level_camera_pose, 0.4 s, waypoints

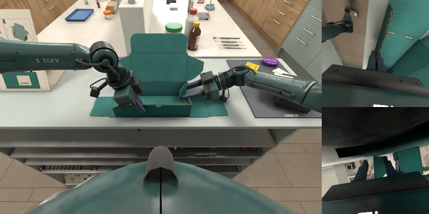R 99 425 435, -91 41 0, 0 0 -100, 42. L -66 395 327, 35 94 -1, -1 1 100, 3. Base. Head 0 50. Camera 1348, 0 76 64, 100 0 0
R525606359409541500500500400042 L483599332535594499499501600003 B500500500 E500500

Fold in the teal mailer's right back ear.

R522606357408540500500500400032 L483600332535594499500502600003
